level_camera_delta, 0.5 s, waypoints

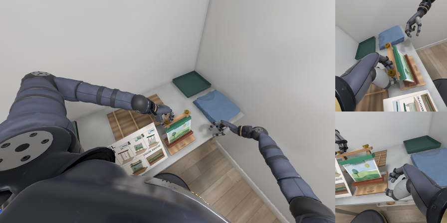R 283 642 297, -74 65 -18, -23 0 97, 25, tips 16 27 124, 23 68 126, 7 67 125, -10 40 66, -22 39 60. L -5 545 310, 11 98 -18, -75 -4 -66, 27, tips 16 -27 124, 23 -68 125, 6 -70 125, -9 -40 60, -21 -40 54. Base. Head 22 55. Camera 1586, 0 82 57, 100 0 0

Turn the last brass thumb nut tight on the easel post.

R500500500500500500499t500500500i500500500m500500500r500500500l500500500 L502499501487380522503t499503500i500498500m500500500r500500502l500501502 B500500500 E499500
